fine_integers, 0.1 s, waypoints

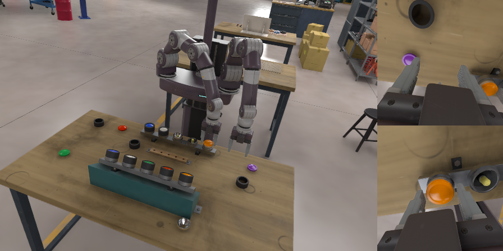R 289 174 930, -1 0 -100, 0 -100 0, 61. L 373 341 981, 0 0 -100, 0 -100 0, 74. Base. Camera 1459 392 1752, -82 -24 -53, -34 94 10
28884,17366,93009,31386,59,-82,6098,37338,34063,98086,-31407,-19,-20,7355,0,0,0

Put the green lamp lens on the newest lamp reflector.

28827,17319,92927,31413,0,-17,6100,41592,31578,99382,-31499,-53,-238,7355,25,-3,1
